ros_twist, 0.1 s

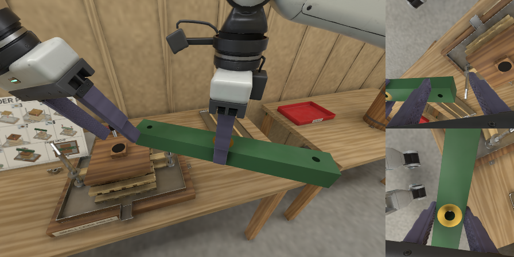R 389 -61 1066, 0 0 -100, 96 -28 0, 50. L 393 151 1100, 25 -34 -91, 35 90 -24, 75. Base. Head 0 38. Camera 157 0 1297, 79 0 -62, 0 -100 0

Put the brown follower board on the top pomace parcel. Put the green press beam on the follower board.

right_twist: {linear: {x: 0.000, y: 0.000, z: 0.000}, angular: {x: 0.00, y: 0.00, z: 0.00}}
right_gripper: {position: 0.040}
left_twist: {linear: {x: 0.000, y: 0.000, z: 0.000}, angular: {x: 0.00, y: 0.00, z: 0.00}}
left_gripper: {position: 0.075}
cmd_vel: {linear: {x: 0.000, y: -0.001}, angular: {z: 0.23}}
head: {pan: 0.00, tilt: 0.00}
